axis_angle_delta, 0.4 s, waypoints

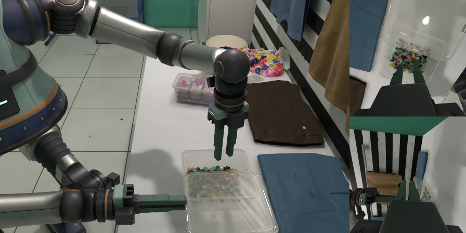R 513 185 100, 67 74 -1, -1 -1 -100, 7. L 495 349 128, 1 0 -100, -33 -94 0, 22. Camera 840 -161 656, -58 58 -57, 71 71 0

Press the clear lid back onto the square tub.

right position: -6.6 6.1 -0.6; rotation: 0.75 -0.66 0.00 0.4; gripper: 0.4
left position: -0.5 -0.8 2.5; rotation: -0.49 0.87 0.01 0.3
